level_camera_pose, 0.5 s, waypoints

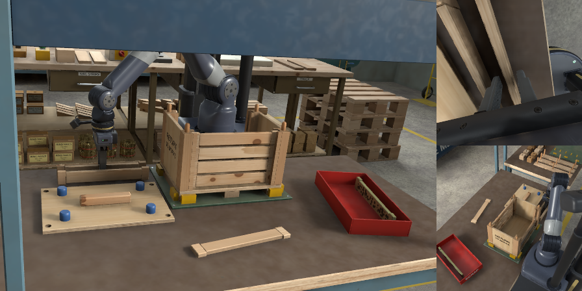R -315 605 1381, 0 100 0, -35 0 94, 28. Base. Camera 635, 3 34 94, 99 -10 0
R421651595500600500465500594028 B500500500

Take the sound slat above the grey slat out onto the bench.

R442612603
